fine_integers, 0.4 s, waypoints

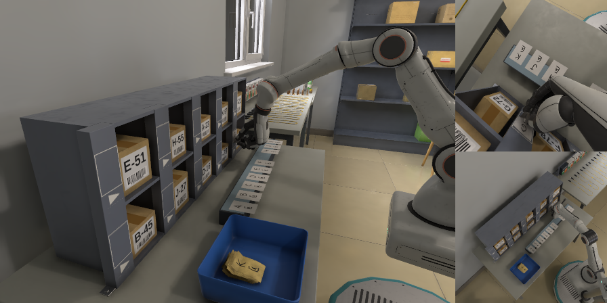R 805 -113 92, 84 1 -54, -52 -30 -80, 0, tips 22 57 176, 34 78 178, 9 77 178, -14 57 91, -30 56 83. Base. Camera 249 925 485, 48 -80 -36, -85 -52 1
80493,-11324,9230,-18922,13881,-10222,0,2152,5749,17650,3382,7767,17826,859,7735,17782,-1365,5698,9145,-3031,5577,8258,0,0,0

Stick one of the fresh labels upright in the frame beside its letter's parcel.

80893,-11312,9278,-18931,13868,-10245,0,2152,5847,17650,3381,7709,17825,862,7738,17795,-1375,5742,9172,-2976,5575,8279,0,3,-1
